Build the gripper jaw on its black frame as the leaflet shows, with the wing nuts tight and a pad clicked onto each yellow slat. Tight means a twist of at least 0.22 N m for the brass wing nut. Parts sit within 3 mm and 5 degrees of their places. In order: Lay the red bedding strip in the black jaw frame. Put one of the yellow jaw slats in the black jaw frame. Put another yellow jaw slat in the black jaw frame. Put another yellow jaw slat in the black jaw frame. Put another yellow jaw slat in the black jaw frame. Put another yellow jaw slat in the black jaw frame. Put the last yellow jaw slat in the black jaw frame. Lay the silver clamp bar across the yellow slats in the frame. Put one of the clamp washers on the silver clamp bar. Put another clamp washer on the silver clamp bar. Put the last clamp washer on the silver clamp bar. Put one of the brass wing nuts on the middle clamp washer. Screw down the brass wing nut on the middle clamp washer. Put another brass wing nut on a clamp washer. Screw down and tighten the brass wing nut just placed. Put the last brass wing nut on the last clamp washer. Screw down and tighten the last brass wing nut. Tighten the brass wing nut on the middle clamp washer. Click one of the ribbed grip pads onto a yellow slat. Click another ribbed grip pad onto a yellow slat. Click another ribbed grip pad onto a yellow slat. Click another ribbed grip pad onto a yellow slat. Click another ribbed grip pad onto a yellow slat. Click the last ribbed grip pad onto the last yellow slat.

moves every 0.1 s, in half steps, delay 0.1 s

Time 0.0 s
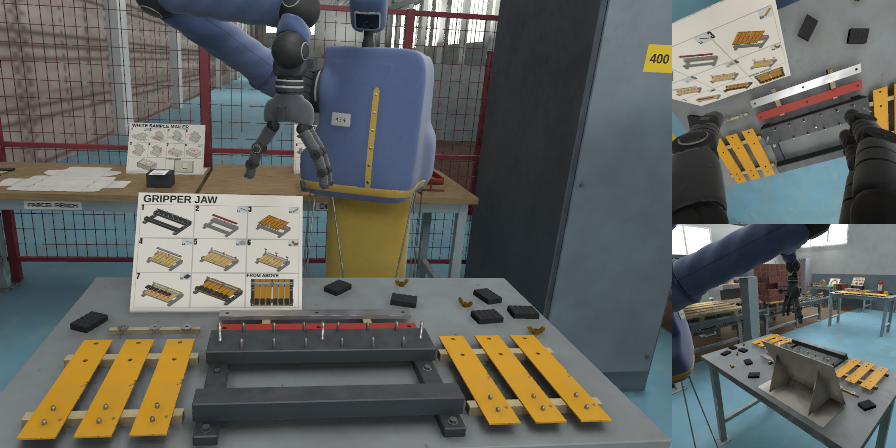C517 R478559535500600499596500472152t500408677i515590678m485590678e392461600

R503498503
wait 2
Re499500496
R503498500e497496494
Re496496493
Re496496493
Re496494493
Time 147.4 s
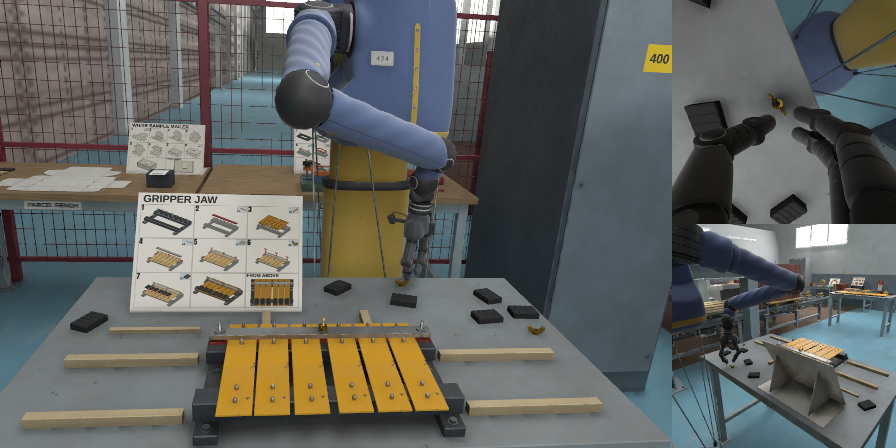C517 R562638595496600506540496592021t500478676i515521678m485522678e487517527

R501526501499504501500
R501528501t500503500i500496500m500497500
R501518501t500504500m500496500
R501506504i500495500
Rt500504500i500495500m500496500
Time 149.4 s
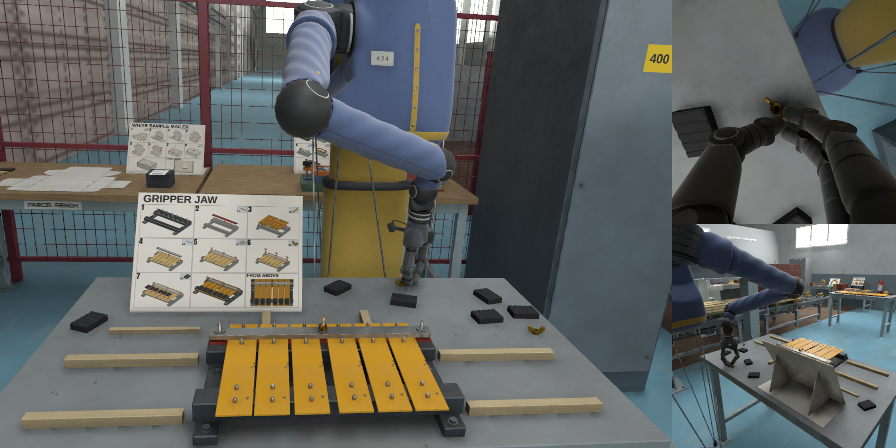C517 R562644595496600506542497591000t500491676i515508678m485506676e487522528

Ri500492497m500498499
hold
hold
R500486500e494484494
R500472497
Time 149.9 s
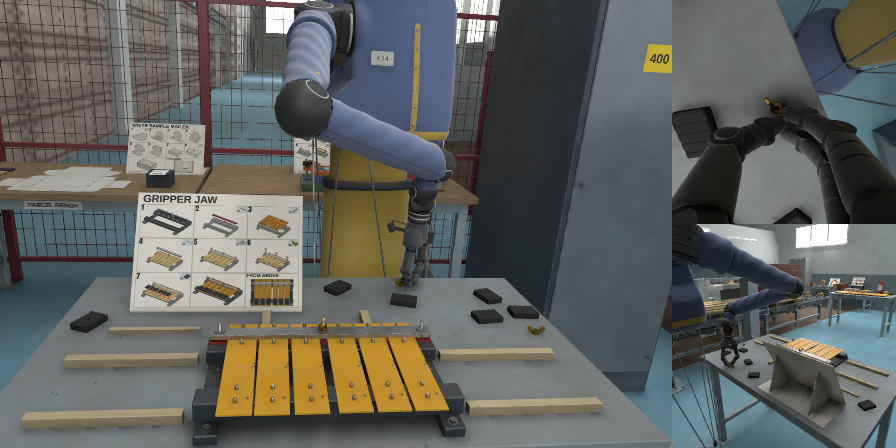C517 R562644595496600506542497591000t500491676i515507678m485506676e487522528

R500460486500498500500
R500452469
R500448441500498500500
R499450419500496500500
R501456407e453438487
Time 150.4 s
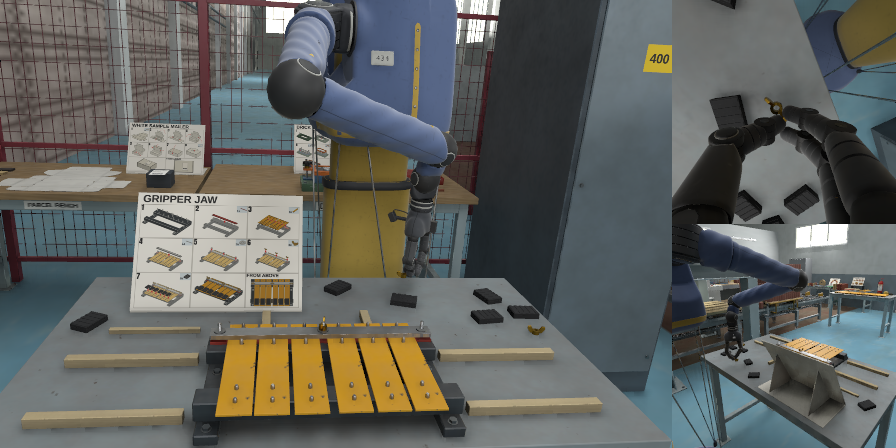C517 R562633585496600505540497591000t500491676i515507678m485506676e483512525

R501460404500496500500e459440490
R501464404501496501500
R501466401500496500500
R499468400499496501500
R498470401499496501500e475458497
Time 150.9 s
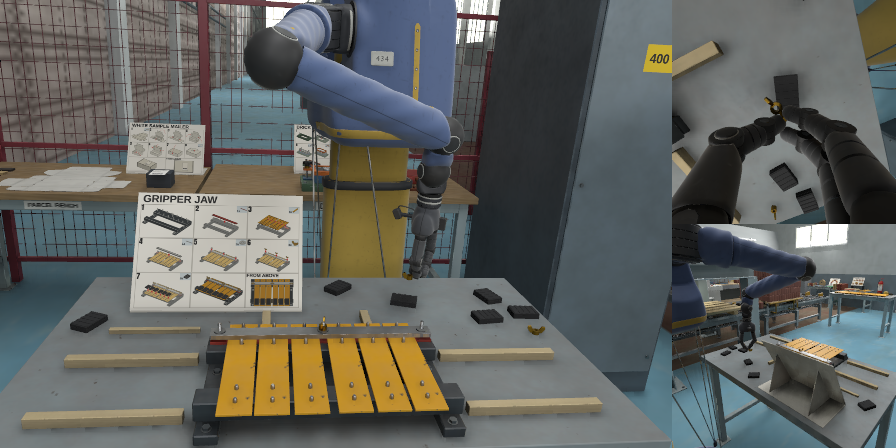C517 R561623558496600506537496593000t500491676i515507678m485506676e472498523

R501472398500496500500e477458497
R501476398499496499500
R501478398497496500500
R499480400497496500500
R499484400499496501500
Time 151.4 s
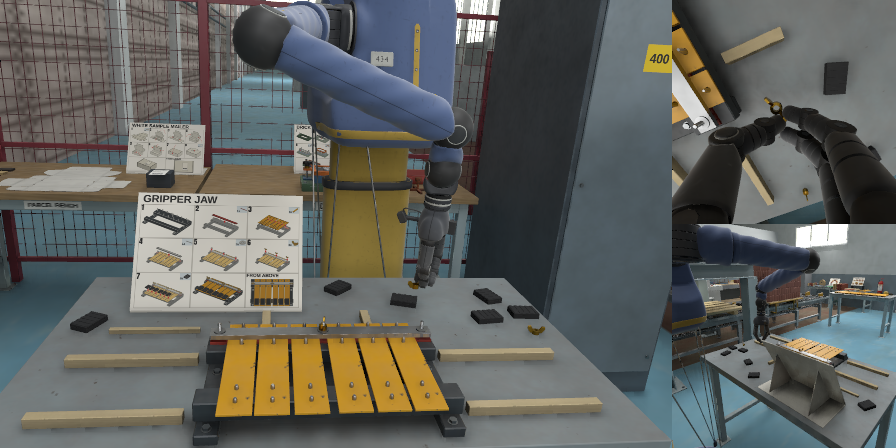C517 R560617530496600506533496594000t500491676i515507678m485506676e467488522

R499488400499496501500e504484499
R501496401497496500500e514486497
R501504407497496500500e517494497
R499516431499496499500e517508497
R500522455
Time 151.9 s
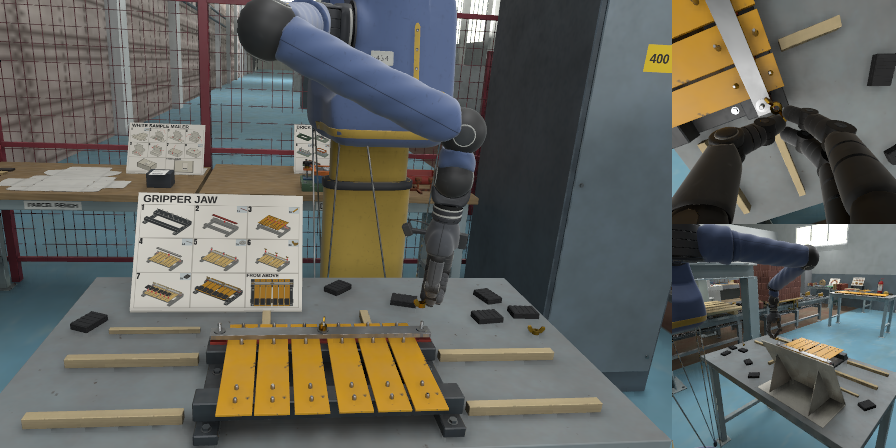C517 R560617504495600506530496595000t500491676i515507678m485506676e469484522

R502514479
hold
hold
hold
R500498503
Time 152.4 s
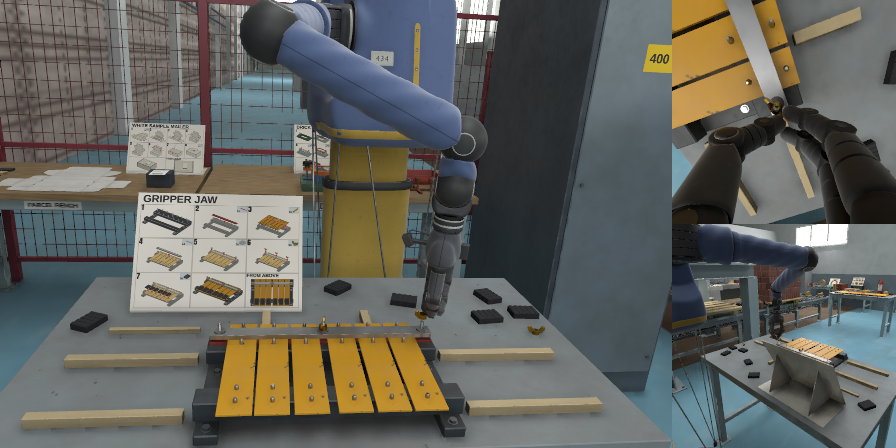C517 R560619499496600505529496596000t500491676i515507678m485506676e470486521

hold
R503500503500500503500
R506504503503500506500
R506508503503500506500
R503510503501500504500
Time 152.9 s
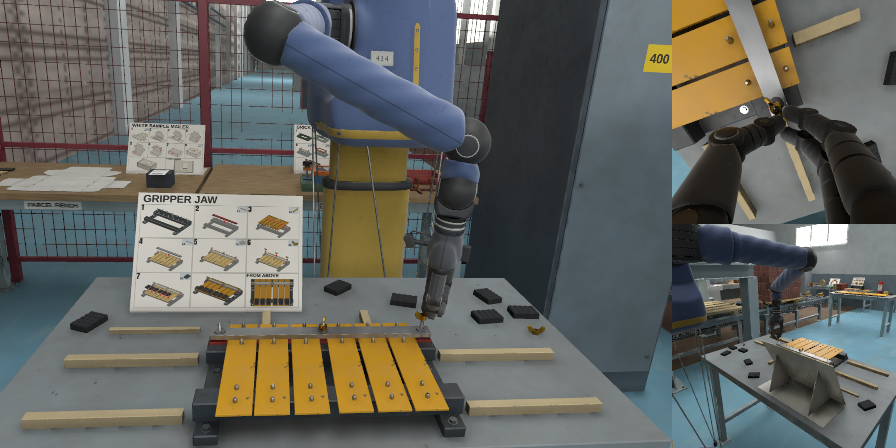C517 R560620499493600506529496596000t500491676i515507678m485506676e473486521

R500508503
R500508503
hold
R501500501
hold
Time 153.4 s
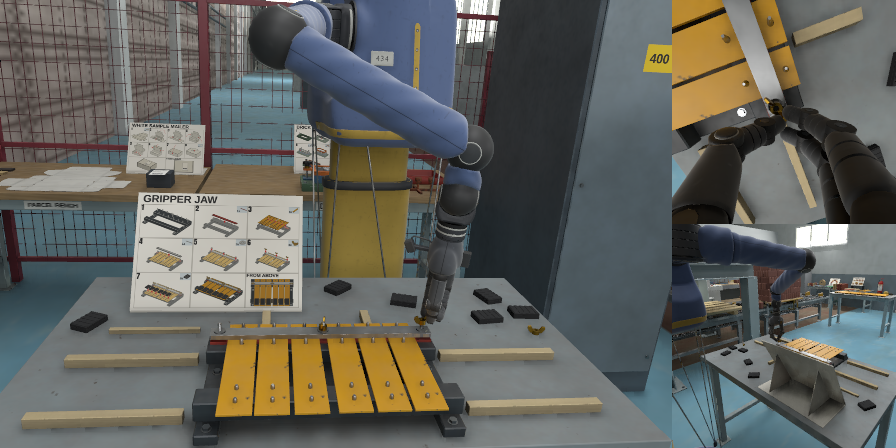C517 R560623499492599507529496596000t500491676i515507678m485506676e475488521

hold
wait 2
R500506503
R500512503500502500500
R501508499500516500500
R501500496499530501500
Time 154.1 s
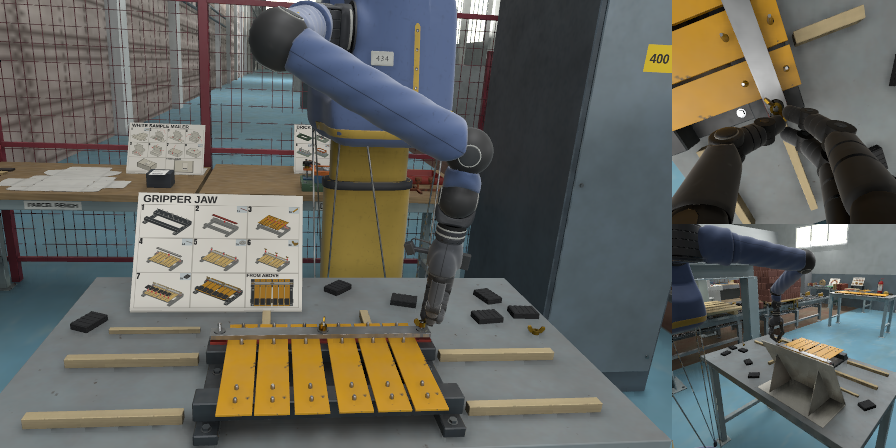C517 R560625499492599507530496595000t500491676i515507678m485506676e475489521

R501500496499536501500
R500500494500538500500
R500500494500538500500
R500500494500538500500
R500500494500538500500
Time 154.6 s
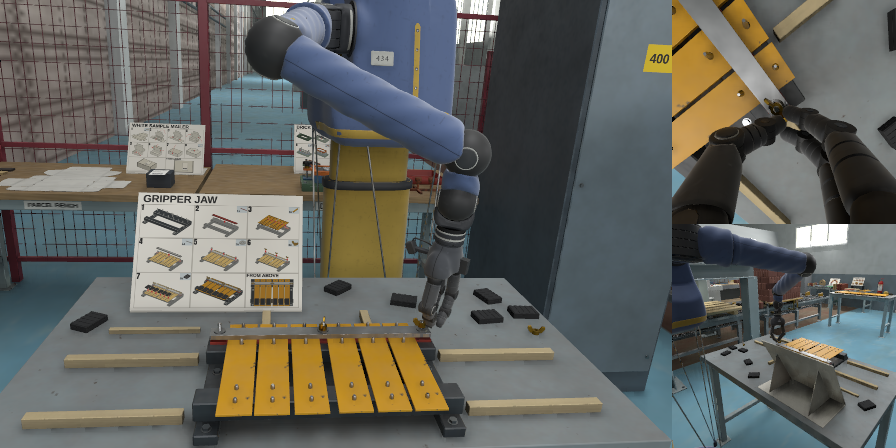C517 R560625498494599509558496582000t500492676i515507678m485506676e473493522

R499500496500538500500e493510501
R499498496500538500500
R497498494500534500500
R497500497500522500500
hold
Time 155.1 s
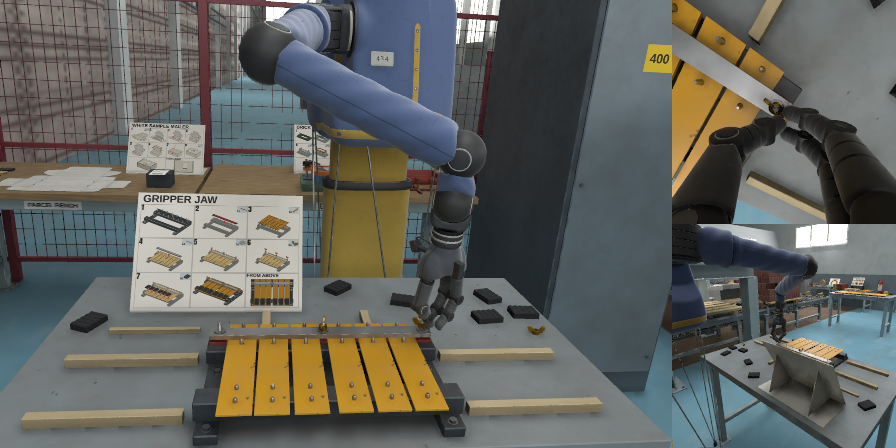C517 R559625496498599510582496558000t500492676i515507678m485506676e469496523

R501498501
hold
Rt500504499i500494498
Rt500501499i500498499m500499500
Rt500499500i500501500m500501500
Rt500498500i500502500m500502500
Rt500496500i500503500m500504500
Rt500495500i500504500m500505500
Rt500485500i500514499m500514501
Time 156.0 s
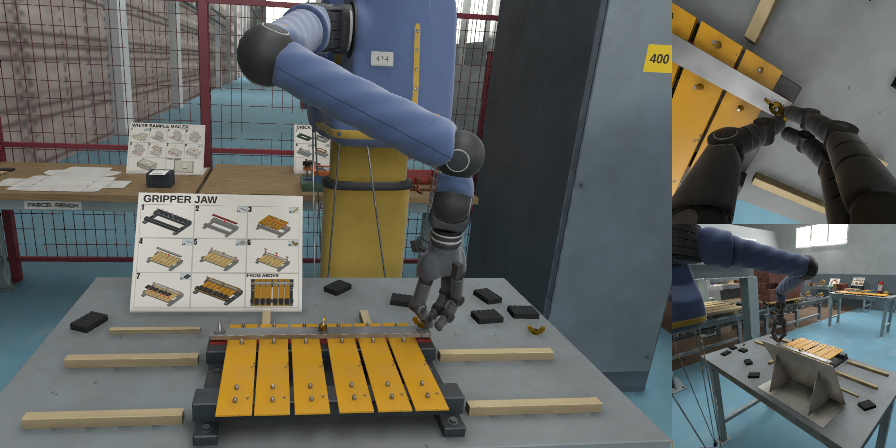C517 R559625496498599511584496555000t500490676i515510679m485507676e469496523

Rt500478501i500522499m500520502
Rt500484501i500517500
Ri500508501
Rt500499500i500501500
hold
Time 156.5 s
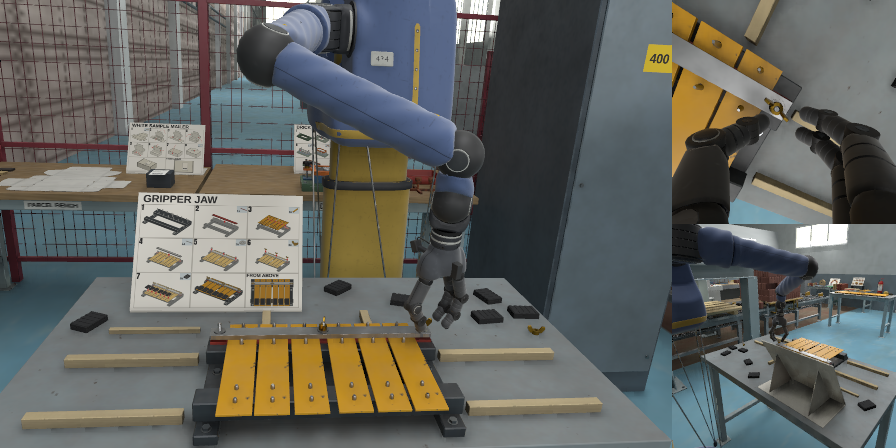C517 R559625496498599510584496555037t500469677i515530678m485528678e469496523

Rm500501500
hold
R501494501e509486497
R500492503e511474494
R501492504e510478496
R501496504
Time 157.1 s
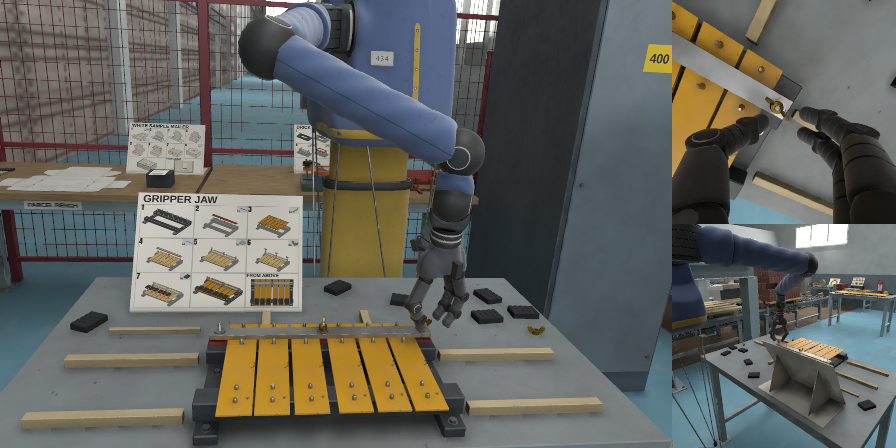C517 R559624495498599510584496555038t500469677i515529678m485529678e470493522

hold
hold
hold
R491498517496492499500
R483500534493482499500
R478500549493476499500
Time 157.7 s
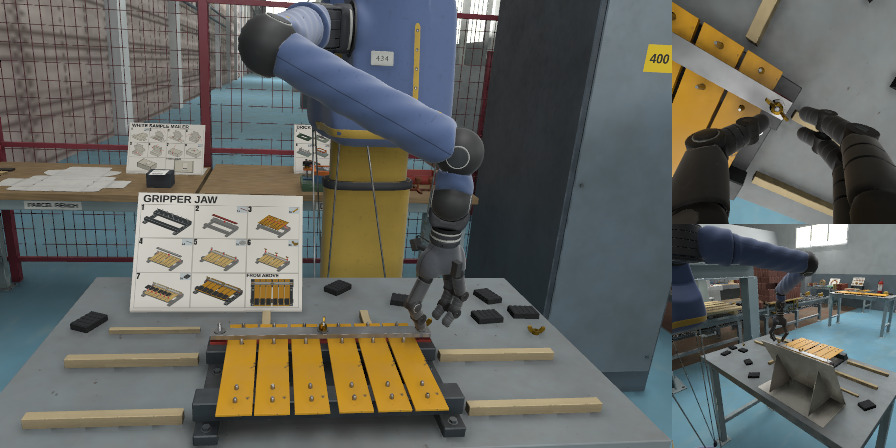C517 R558624496498600509582496557038t500469677i515529678m485529678e468491522

R484498555494470497500
R501498552496468496500
R524498547497468497500
R541500527496468499500e535492493
R545500506494466500500t500503499
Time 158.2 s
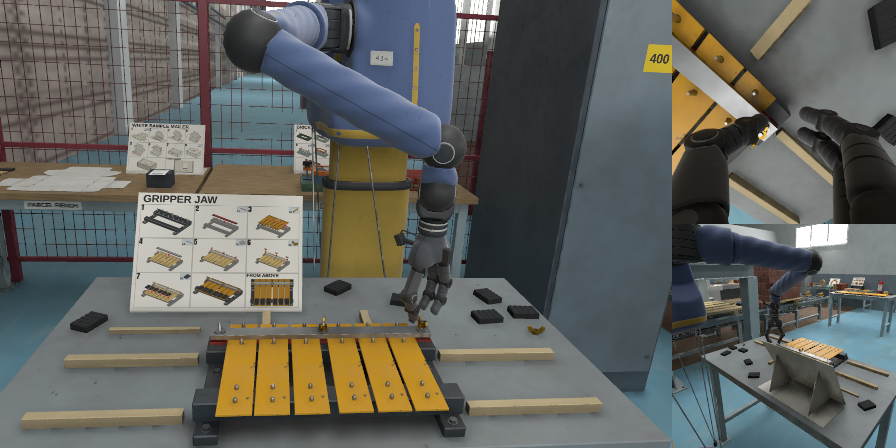C517 R557624509499600504564498577040t500467677i515529678m485529678e463490523

R533498482494468500500
R519496465496468499500t500502500
R492498458497466497500
R471500462499466499500t500498501
R452498480500468500500t500496501
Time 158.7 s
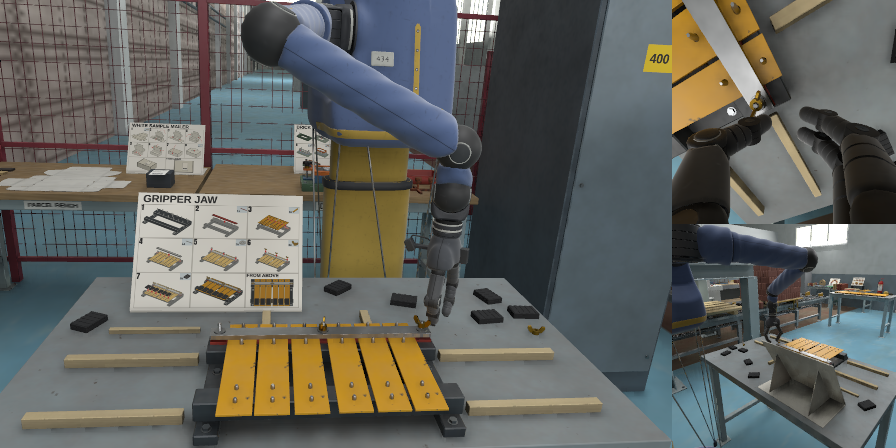C517 R562625504499600499538501592034t500473676i515529678m485529678e470486522

R445498498500468500500
R449498522500468500500t500496501e460482505
R460498539500468500500
R484496549500468500500
R505498548500468500500
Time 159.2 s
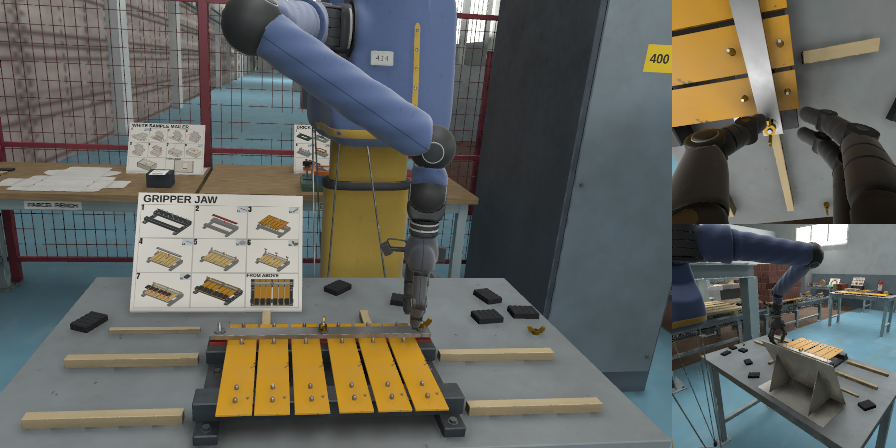C517 R550625505500600499508501600041t500466677i515529678m485529678e461481523

R527498533500468500500t500503499
R540498514500468500500t500504499
R541498490500468500500
R531498469500468500500t500501500
R510498453500466500500e524486496
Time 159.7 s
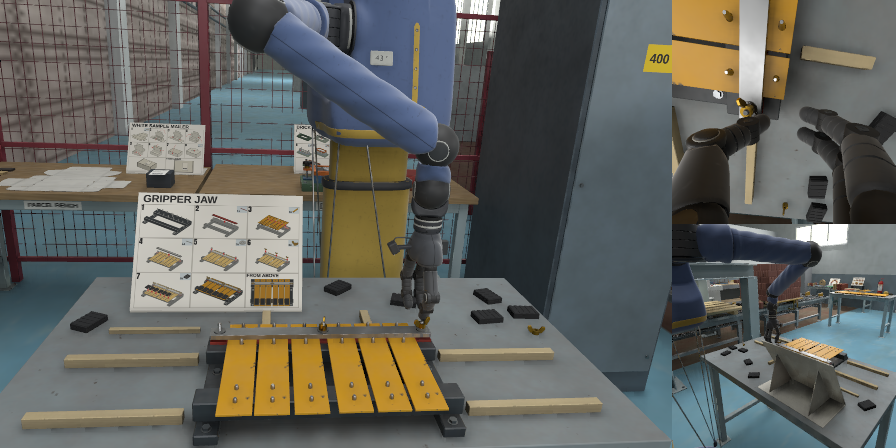C517 R555625511500600499479501598036t500471676i515529678m485529678e466480522

R488496450500468500500t500497500
R465496462500468500500
R449496474500468500500t500496501
R446498500500468500500
R452498522500468500500e445518510
